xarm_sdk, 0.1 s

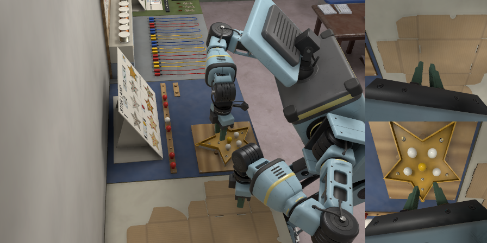R 402 -7 85, 1 0 -100, -36 93 0, 35. L 361 338 112, -1 0 -100, 13 99 0, 16. Base. Camera 569 1186 1222, -1 -74 -67, -100 0 1
right.set_servo_cartesian([401.7, -7.0, 85.4, -180.0, 0.4, -159.0])
right.set_gripper_position(269)
left.set_servo_cartesian([360.7, 338.1, 112.1, -180.0, -0.4, 172.5])
left.set_gripper_position(126)
base.move(0.0, 0.0, 0.0)

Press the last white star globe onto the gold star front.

right.set_servo_cartesian([443.2, -39.2, 85.4, -180.1, 0.2, -159.0])
right.set_gripper_position(268)
left.set_servo_cartesian([360.8, 337.9, 112.0, -180.0, -0.5, 172.5])
